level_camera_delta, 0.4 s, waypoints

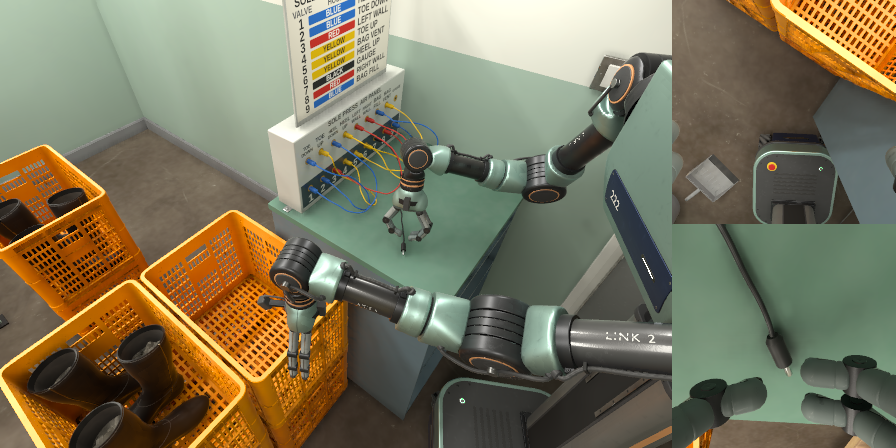R 175 778 698, -4 95 -30, 92 -8 -38, 19, tips 0 -18 129, 12 17 130, -12 17 130. L -71 722 378, 0 100 0, 17 0 99, 126, tips 0 75 145, 12 -74 147, -12 -74 147. Base. Camera 823, -1 72 69, 100 2 0

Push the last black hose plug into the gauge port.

R500505499499497500501t500500500i500500500m500500500 L500500501 B500500500
